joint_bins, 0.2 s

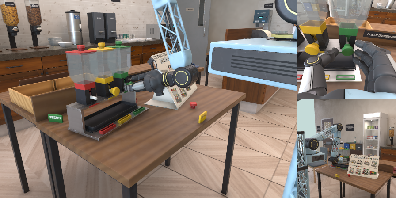R joints -17 62 -2 138 -5 -94 90, 642 173 141, 90 33 -29, 34 -94 1, 49, tips 0 -36 176, 30 34 178, 0 36 178, -30 34 178. Torso joints 614. Base. Camera -181 686 409, 76 -56 -33, -59 -81 -1

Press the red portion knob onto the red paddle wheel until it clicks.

129 130 129 133 129 122 128 88 128 126 128 128 130 128 128 130 128 128 130 128 128 128 128 128
